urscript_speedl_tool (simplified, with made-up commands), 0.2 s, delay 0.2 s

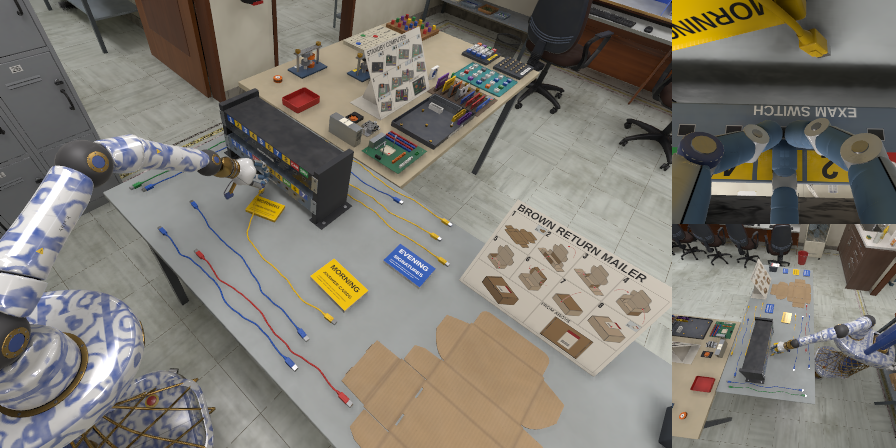R -175 856 906, 51 67 54, -42 -35 84, 4, tips 0 -10 146, 8 5 146, -8 5 147. Base. Camera 944, 6 77 64, 100 -8 0

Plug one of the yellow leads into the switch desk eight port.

speedl(in_tool([0.013, -0.011, -0.138, 0.05, 0.01, 0.04]), a=5)
rq_move(214)
set_thumb([0.000, 0.000, 0.000])
set_index([0.000, 0.000, 0.000])
set_middle([0.000, 0.000, 0.000])
set_base([0.000, 0.000, 0.00])
